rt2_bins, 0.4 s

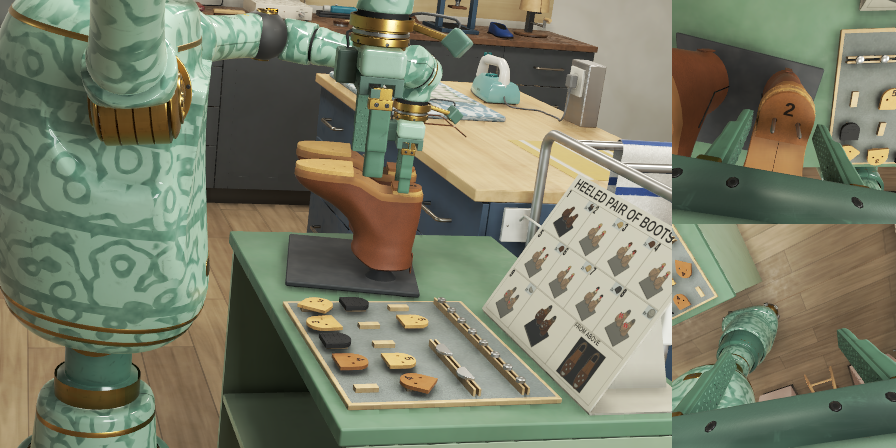R 319 -352 432, 0 0 -100, 0 -100 0, 110. L 496 447 203, -1 0 -100, -6 -100 0, 66. Base. Camera 160 -1557 702, 11 95 -28, 99 -8 10

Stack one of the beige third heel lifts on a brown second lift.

0 128 128 128 128 128 128 0 128 128 142 128 128 130 103 128 128 128
